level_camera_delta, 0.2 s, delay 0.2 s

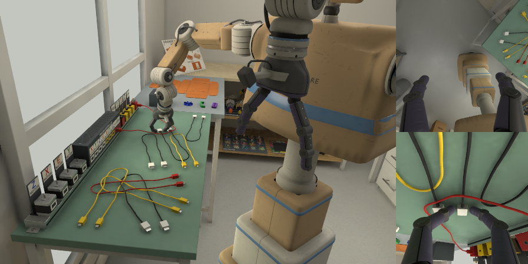R -147 567 1243, -16 90 41, -93 0 -37, 27, tips 0 -22 146, 0 22 146. L 137 220 449, 0 100 0, -58 0 81, 126, tips 0 75 146, 0 -74 147. Base. Camera 583, 2 42 91, 100 -5 0

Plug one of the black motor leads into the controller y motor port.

R500503499499500500483t500509500i500501500 L500500499 B500500500
